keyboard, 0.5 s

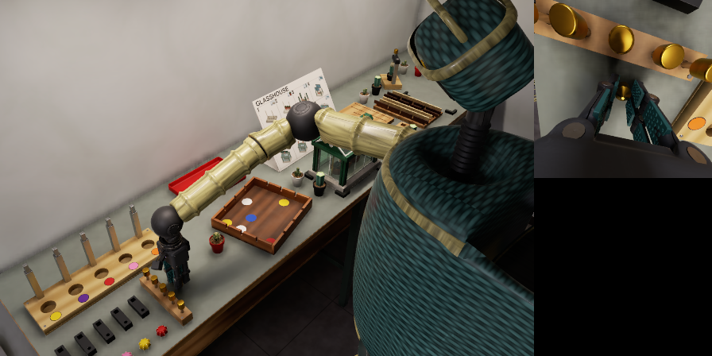R -272 1099 908, 1 100 -1, -72 1 70, 23. Base. Camera 1134, 0 62 79, 100 0 0

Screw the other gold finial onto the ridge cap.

> d1 r36 x23
